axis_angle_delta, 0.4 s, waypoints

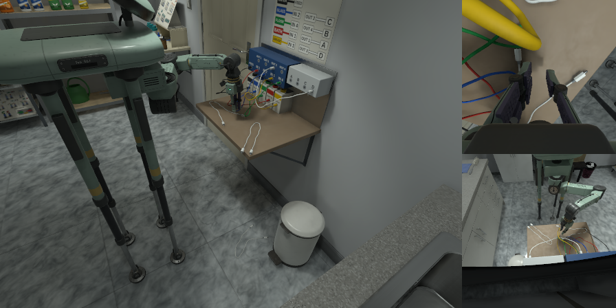R 621 28 875, 9 -7 -99, -89 -45 -5, 24. Base. Camera -9 -960 1495, 41 66 -63, 86 -51 2

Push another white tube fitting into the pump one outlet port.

position: 3.6 0.5 -3.7; rotation: -0.23 -0.97 0.02 1.9
base: 0.0 0.0 0.0
